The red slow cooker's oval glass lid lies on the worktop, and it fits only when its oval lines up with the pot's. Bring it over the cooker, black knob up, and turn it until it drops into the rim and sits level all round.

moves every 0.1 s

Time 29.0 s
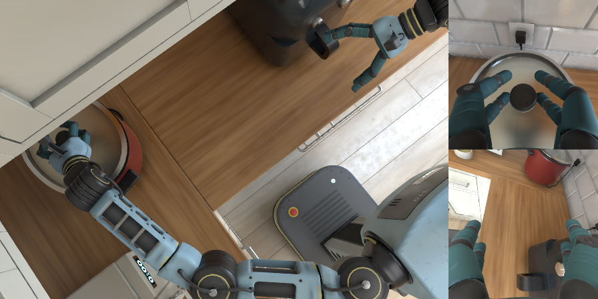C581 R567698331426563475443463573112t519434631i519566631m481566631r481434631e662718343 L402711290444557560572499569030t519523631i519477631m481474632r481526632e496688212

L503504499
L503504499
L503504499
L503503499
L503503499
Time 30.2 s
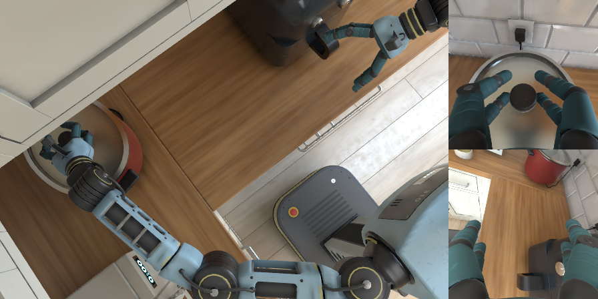C581 R568698331426563475443463573112t519434631i519566631m481566631r481434631e662718343 L403713290444557560572499569030t519523631i519477631m481474632r481526632e496689212

L501500499
L502499499
hold
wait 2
Lt500507500i500493500m500535484r500465484
Lt500519500i500481500m500523490r500477490
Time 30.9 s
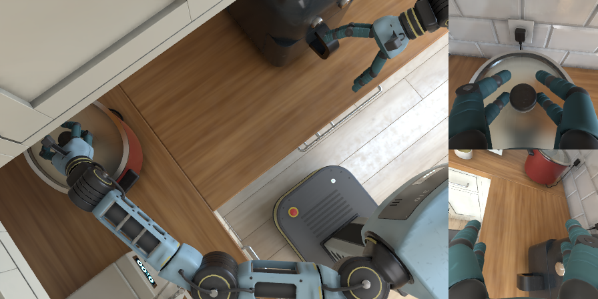C581 R568698331426563475443463573112t519434631i519566631m481566631r481434631e662718343 L403713290444557560572499569036t519527631i519474631m481474632r481526632e496689212

Lt500520500i500480500m500518492r500481492
Lm500515494r500484494
Lm500512496r500487496
Lm500509497r500490497
Lm500507498r500493498
R502500500 Lm500504499r500496498
Lm500501500r500499499
Lm500497500r500502500
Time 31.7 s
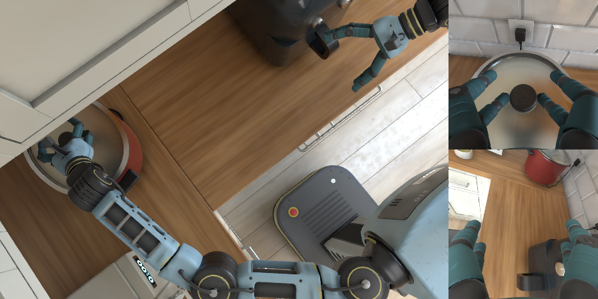C581 R567698331426563475443463573112t519434631i519566631m481566631r481434631e662718343 L403713290444557560572499569071t519544631i519456631m481472630r481529630e496689212

Lm500494500r500505500
L502499500m500492501r500507501
Lm500489501r500511501
Lm500489501r500511501
Lr500509500
